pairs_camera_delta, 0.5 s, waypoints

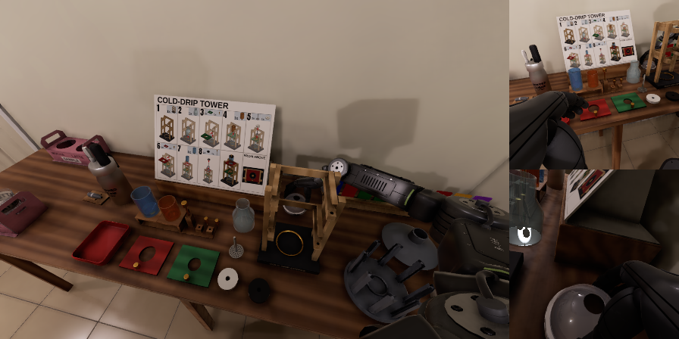R 154 116 722, -22 87 44, -76 -44 49, 73, tips 12 -3 105, 18 82 106, 3 83 105, -10 79 102, -23 79 90. L -425 279 242, 57 64 51, -8 67 -74, 81, tips 13 22 96, 18 -101 97, 4 -101 98, -10 -102 95, -23 -98 78. Base. Head -18 42. Camera 602, 0 -74 -67

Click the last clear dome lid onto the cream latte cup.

R: position x=+24 y=-83 z=-73 rotation rx=-1.2 ry=+0.9 rz=+2.3 grip=-15 thumb thumb_x=+0 thumb_y=+5 thumb_z=+1 index index_x=+0 index_y=-4 index_z=+1 middle middle_x=+0 middle_y=-2 middle_z=+1 ring ring_x=+0 ring_y=-2 ring_z=+0 little little_x=+0 little_y=+0 little_z=+0 | L: position x=+0 y=+0 z=+0 thumb thumb_x=+0 thumb_y=+0 thumb_z=+0 index index_x=+0 index_y=+0 index_z=+0 middle middle_x=+0 middle_y=+0 middle_z=+0 ring ring_x=+0 ring_y=-1 ring_z=-1 little little_x=+0 little_y=-1 little_z=-2
